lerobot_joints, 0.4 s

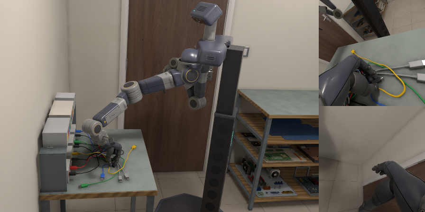R joints 27 5 -3 128 14 -98 -17, 390 -278 134, 0 0 -100, 100 0 0, 96, tips 15 -12 123, 21 106 124, 4 106 125, -13 107 122, -28 104 102. L joints 32 69 92 38 -84 -108 172, 329 534 17, -2 3 -100, 42 91 2, 8, tips 14 -28 125, 24 -51 126, 6 -51 125, -10 -40 65, -22 -39 59. Torso joints 661. Base. Camera -224 1760 834, 26 -90 -36, -95 -30 8
{"right_j1.pos": 26.9, "right_j2.pos": 5.0, "right_j3.pos": -3.4, "right_j4.pos": 128.1, "right_j5.pos": 14.4, "right_j6.pos": -98.1, "right_j7.pos": -16.8, "right_grip.pos": 100, "right_thumb_x.pos": 14.9, "right_thumb_y.pos": -12.0, "right_thumb_z.pos": 123.1, "right_index_x.pos": 21.1, "right_index_y.pos": 105.7, "right_index_z.pos": 124.2, "right_middle_x.pos": 4.0, "right_middle_y.pos": 106.3, "right_middle_z.pos": 125.3, "right_ring_x.pos": -12.5, "right_ring_y.pos": 106.7, "right_ring_z.pos": 121.6, "right_little_x.pos": -28.2, "right_little_y.pos": 104.4, "right_little_z.pos": 102.2, "left_j1.pos": 32.5, "left_j2.pos": 68.9, "left_j3.pos": 92.1, "left_j4.pos": 38.5, "left_j5.pos": -84.2, "left_j6.pos": -107.7, "left_j7.pos": 172.4, "left_grip.pos": 9, "left_thumb_x.pos": 13.9, "left_thumb_y.pos": -27.7, "left_thumb_z.pos": 125.4, "left_index_x.pos": 23.6, "left_index_y.pos": -50.9, "left_index_z.pos": 125.6, "left_middle_x.pos": 6.4, "left_middle_y.pos": -51.4, "left_middle_z.pos": 125.4, "left_ring_x.pos": -9.8, "left_ring_y.pos": -40.4, "left_ring_z.pos": 64.7, "left_little_x.pos": -21.5, "left_little_y.pos": -39.2, "left_little_z.pos": 58.6, "t1.pos": 661.4, "forward.pos": 0.0, "left.pos": 0.0, "turn_left.pos": 0.0}

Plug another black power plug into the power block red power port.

{"right_j1.pos": 26.9, "right_j2.pos": 5.1, "right_j3.pos": -3.4, "right_j4.pos": 128.2, "right_j5.pos": 14.5, "right_j6.pos": -98.2, "right_j7.pos": -16.8, "right_grip.pos": 100, "right_thumb_x.pos": 14.9, "right_thumb_y.pos": -12.0, "right_thumb_z.pos": 123.1, "right_index_x.pos": 21.1, "right_index_y.pos": 105.6, "right_index_z.pos": 124.3, "right_middle_x.pos": 3.9, "right_middle_y.pos": 106.3, "right_middle_z.pos": 125.3, "right_ring_x.pos": -12.6, "right_ring_y.pos": 106.7, "right_ring_z.pos": 121.6, "right_little_x.pos": -28.2, "right_little_y.pos": 104.3, "right_little_z.pos": 102.2, "left_j1.pos": 32.4, "left_j2.pos": 68.7, "left_j3.pos": 92.1, "left_j4.pos": 38.6, "left_j5.pos": -84.1, "left_j6.pos": -107.9, "left_j7.pos": 172.3, "left_grip.pos": 0, "left_thumb_x.pos": 16.0, "left_thumb_y.pos": -45.5, "left_thumb_z.pos": 120.3, "left_index_x.pos": 21.6, "left_index_y.pos": -43.8, "left_index_z.pos": 122.9, "left_middle_x.pos": 6.2, "left_middle_y.pos": -45.5, "left_middle_z.pos": 121.7, "left_ring_x.pos": -9.8, "left_ring_y.pos": -40.0, "left_ring_z.pos": 60.5, "left_little_x.pos": -20.1, "left_little_y.pos": -39.2, "left_little_z.pos": 54.3, "t1.pos": 660.9, "forward.pos": 0.1, "left.pos": -0.1, "turn_left.pos": 0.0}
